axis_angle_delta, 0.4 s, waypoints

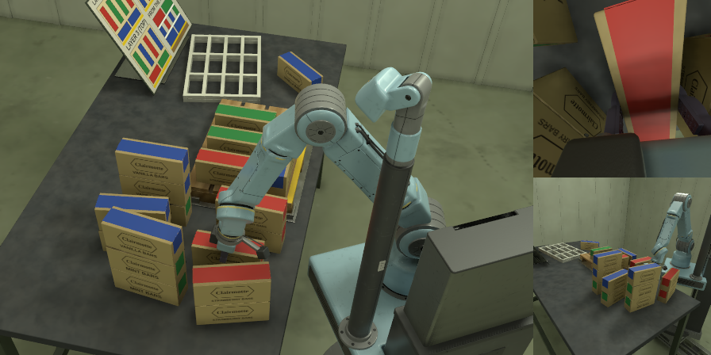R 226 423 797, 9 15 -99, 87 -50 0, 57. Base. Camera -735 663 2072, 66 -24 -71, -31 -95 3

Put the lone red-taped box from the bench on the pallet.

position: 1.5 -0.6 15.7; rotation: -0.82 0.46 0.33 0.1; gripper: 4.7
base: 0.0 0.0 0.0
